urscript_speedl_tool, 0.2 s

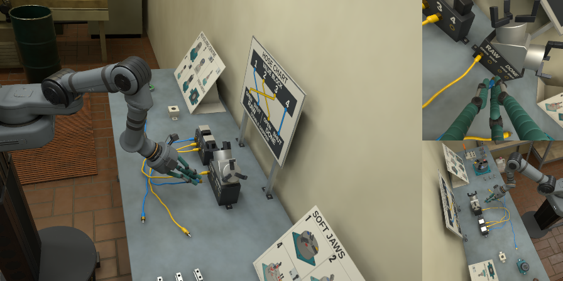R 43 937 907, 73 67 12, 66 -74 13, 15. Base. Camera 1025, 7 63 77, 99 -11 0

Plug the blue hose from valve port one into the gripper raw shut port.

speedl(in_tool([0.089, -0.014, 0.090, -0.28, 0.44, -0.33]), a=5)
rq_move(255)
set_base([0.000, 0.000, 0.00])
